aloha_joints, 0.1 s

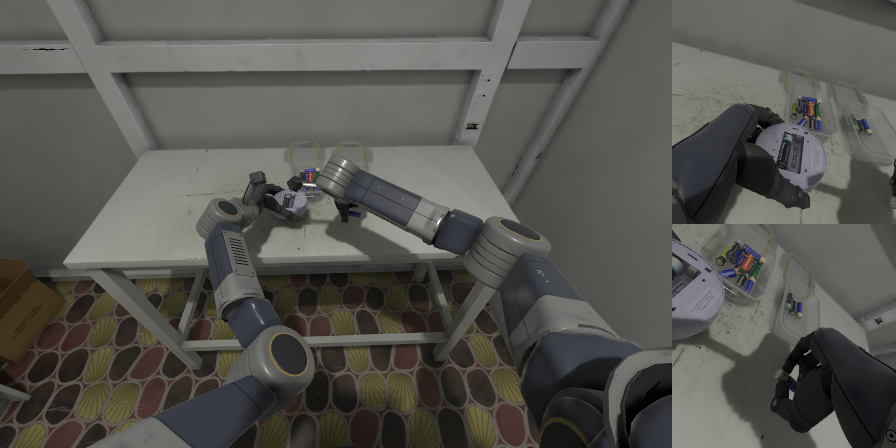R joints 18 69 -77 64 29 -80 64, 653 -142 51, -3 -10 -99, 94 -34 0, 2, tips 18 34 106, 18 58 108, 6 44 63, -10 41 57, -22 41 51. L joints -38 54 65 61 1 -51 1, 704 11 66, 23 -72 -65, -96 -28 -2, 90, tips 15 5 125, 22 -101 124, 4 -99 125, -12 -91 121, -27 -92 108. Torso joints 575. Camera 115 -15 597, 68 -12 -72, -17 -98 0
[-0.668, 0.940, 1.136, 1.070, 0.022, -0.893, 0.023, 0.93, 0.015, 0.005, 0.125, 0.022, -0.101, 0.124, 0.004, -0.099, 0.125, -0.012, -0.091, 0.121, -0.027, -0.092, 0.108, 0.315, 1.199, -1.343, 1.122, 0.508, -1.396, 1.110, 0.02, 0.018, 0.034, 0.106, 0.018, 0.058, 0.108, 0.006, 0.044, 0.063, -0.010, 0.041, 0.057, -0.022, 0.041, 0.051, 0.575]

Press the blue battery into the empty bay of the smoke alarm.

[-0.622, 0.976, 1.100, 1.060, 0.059, -1.031, -0.052, 0.78, 0.016, -0.035, 0.126, 0.020, -0.073, 0.126, 0.005, -0.082, 0.124, -0.012, -0.091, 0.121, -0.027, -0.092, 0.108, 0.382, 1.213, -1.308, 1.245, 0.569, -1.344, 1.026, 0.01, 0.018, 0.039, 0.104, 0.019, 0.052, 0.105, 0.006, 0.045, 0.063, -0.010, 0.043, 0.056, -0.021, 0.041, 0.051, 0.575]
